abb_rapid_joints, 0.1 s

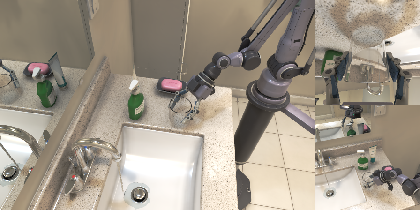R joints 27 5 157 20 52 -31, 372 -120 50, 67 -4 -74, 6 100 0, 75. Camera 799 312 751, -41 -54 -74, -81 59 2
MoveAbsJ [27.4,5.3,157.3,20.3,52.1,-31.2], vmax, fine, tool0;
g_MoveTo 75.5;

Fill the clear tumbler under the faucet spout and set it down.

MoveAbsJ [27.4,4.5,156.4,20.3,52.1,-31.2], vmax, fine, tool0;
g_MoveTo 62.0;
